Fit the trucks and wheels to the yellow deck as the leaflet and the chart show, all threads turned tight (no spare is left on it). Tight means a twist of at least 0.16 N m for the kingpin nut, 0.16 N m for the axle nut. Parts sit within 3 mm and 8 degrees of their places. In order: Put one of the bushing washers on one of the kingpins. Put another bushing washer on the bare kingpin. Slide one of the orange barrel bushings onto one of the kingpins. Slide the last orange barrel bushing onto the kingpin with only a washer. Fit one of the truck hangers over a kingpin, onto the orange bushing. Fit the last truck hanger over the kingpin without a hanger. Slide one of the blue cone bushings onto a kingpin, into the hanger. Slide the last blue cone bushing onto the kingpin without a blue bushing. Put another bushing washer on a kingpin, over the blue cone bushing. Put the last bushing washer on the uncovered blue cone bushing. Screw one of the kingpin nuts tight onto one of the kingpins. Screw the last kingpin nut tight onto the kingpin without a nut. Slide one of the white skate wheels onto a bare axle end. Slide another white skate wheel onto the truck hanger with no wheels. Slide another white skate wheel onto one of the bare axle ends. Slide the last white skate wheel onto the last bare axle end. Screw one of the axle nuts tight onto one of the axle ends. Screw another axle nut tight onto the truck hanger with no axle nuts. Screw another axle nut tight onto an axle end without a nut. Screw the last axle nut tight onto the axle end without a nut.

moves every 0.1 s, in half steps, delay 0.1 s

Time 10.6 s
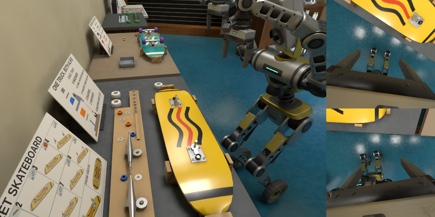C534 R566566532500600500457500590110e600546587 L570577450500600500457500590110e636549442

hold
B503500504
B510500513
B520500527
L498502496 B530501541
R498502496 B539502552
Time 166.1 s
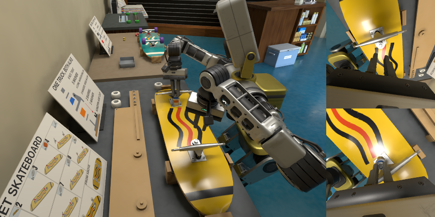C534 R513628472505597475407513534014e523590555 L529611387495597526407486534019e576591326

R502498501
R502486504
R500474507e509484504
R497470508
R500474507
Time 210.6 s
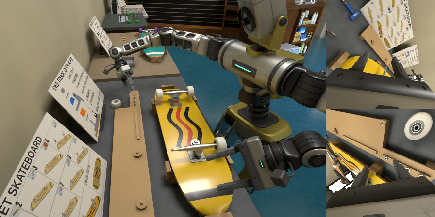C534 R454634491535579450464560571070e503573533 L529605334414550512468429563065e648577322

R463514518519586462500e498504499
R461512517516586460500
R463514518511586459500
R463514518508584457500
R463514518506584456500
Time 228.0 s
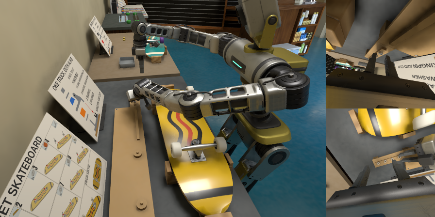C534 R469612512501600500507500400064e527575551 L459645488469571564410500457025e524596399

L494508508
hold
L500500500
hold
L500500500500500500476
hold
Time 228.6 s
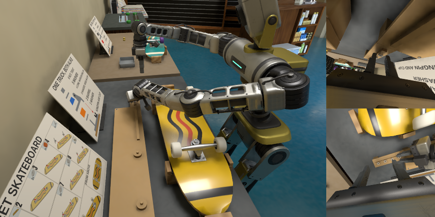C534 R469612512501600500507500400064e527575551 L458646490469571564410500456025e525596404

hold
hold
L500498500
L500488500
L502478497499498497500
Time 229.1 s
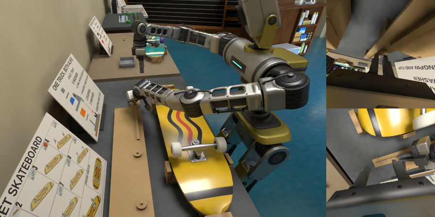C534 R469612512501600500507500400064e527575551 L458646490469571564410500456012e525596404

L509470477500496490500
L516468453500494478500
L527474422501490464500
L536478403500488454500
L541480392498486447500
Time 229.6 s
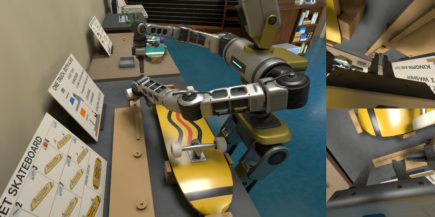C534 R469612512501600500507500400064e527575551 L460640483474574563412509453012e522593392

L543482389496484446500
L544482387492482448500
L544482387490482447500
L544482387488482448500
L542480386485482448500
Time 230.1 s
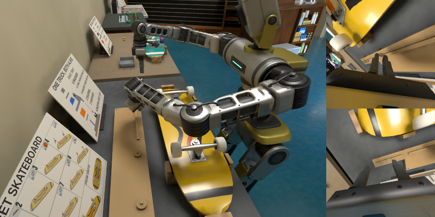C534 R469612512501600500507500400064e527575551 L472634451504582557436546438012e522590370

L542480386481482450500
L542480386480482452500
L542480386477482452500
L542480386475482451500
L541478385473482455500
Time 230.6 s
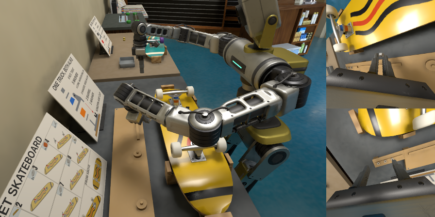C534 R469612512501600500507500400064e527575551 L483629421531583546471554421012e526585355

L542478383470482455500
L542478383467482456500e514468469
L540478386467484460500e508454474
L536482399468488466500e509454480
L530490414472490471500e506462487
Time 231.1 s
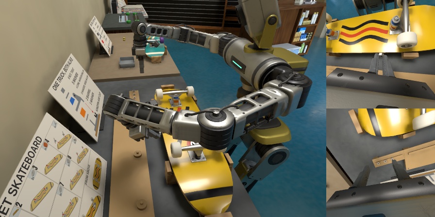C534 R469612512501600500507500400064e527575551 L494624391557576531505535407012e530578346

Re501496503 L522496437479492478500e503470495
L514500459487494486500e501478498
L506502480493498493500
hold
hold
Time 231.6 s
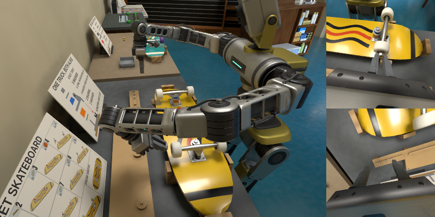C534 R469612512501600500507500400064e527575551 L500623376568570523516518403012e531571344

hold
hold
L503518502e499498502
L505536506
L507538507500498500500
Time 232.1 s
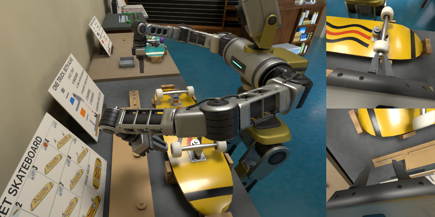C534 R469611512500600500507500400064e527575551 L500625376568570523515517403012e531571345

L507530505
L508516503
L512508504
Re499500502 L513502502e508490488
L512498501
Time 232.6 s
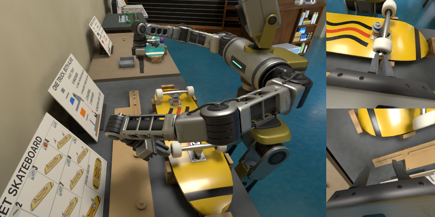C534 R469612512501600500507500400064e527574551 L503630378568570524516517403012e531573344

L509500501
hold
hold
L506500502518502503500
L503500502535502505500
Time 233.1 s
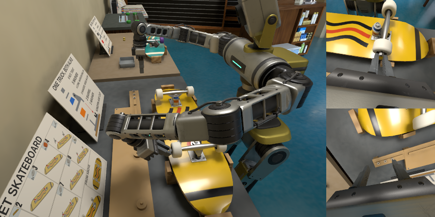C534 R469612512501600500507500400064e527574551 L503630378567570524516518403012e532572343

L502500504550502505500
L502500504558502508500
L502500504559502509500
L502498504556502510500
L503500502546502507500
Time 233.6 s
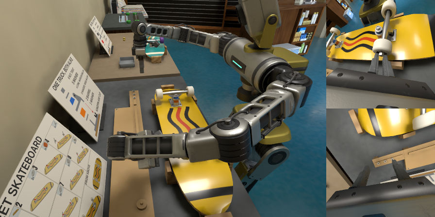C534 R469612512501600500507500400064e527574551 L503630378563558552513558419012e537579337

L503500502533500506500
L499500502518500503500
L494500501
hold
hold
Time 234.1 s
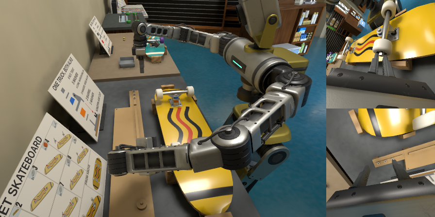C534 R469611512500600500507500400064e527574551 L503630379561546564510576436012e538585337

L496500499502500501500
hold
hold
L500500500500500500500
hold
hold
